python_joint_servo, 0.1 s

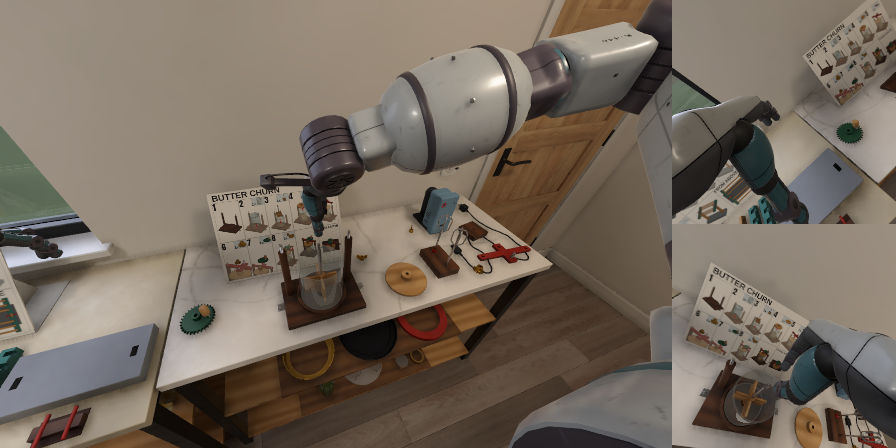R joints -50 134 63 131 62 -75 100, 578 -121 308, 0 0 -100, 99 -17 0, 10, tips 22 37 153, 23 80 155, 9 54 93. L joints 77 90 -60 121 82 -58 18, 558 446 314, 0 0 -100, -97 26 0, 119, tips 21 28 143, 30 -144 145, 6 -144 146. Torso joints 547. Base. Head -18 40. Camera 138 -26 677, 73 -24 -64, -31 -95 0
right.servo_j([-0.872, 2.343, 1.091, 2.289, 1.084, -1.316, 1.741])
right.gripper.move(0.010)
right.move_thumb(0.022, 0.037, 0.153)
right.move_index(0.023, 0.080, 0.155)
right.move_middle(0.009, 0.054, 0.093)
left.servo_j([1.343, 1.579, -1.056, 2.110, 1.427, -1.018, 0.319])
left.gripper.move(0.119)
left.move_thumb(0.021, 0.028, 0.143)
left.move_index(0.030, -0.144, 0.145)
left.move_middle(0.006, -0.144, 0.146)
torso.move(0.547)
base.move(0.000, 0.000, 0.000)
head.move(-0.311, 0.691)

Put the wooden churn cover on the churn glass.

right.gripper.move(0.033)
right.move_thumb(0.020, 0.016, 0.156)
right.move_index(0.024, 0.099, 0.157)
right.move_middle(0.007, 0.061, 0.119)
left.move_index(0.030, -0.144, 0.144)
head.move(-0.309, 0.691)
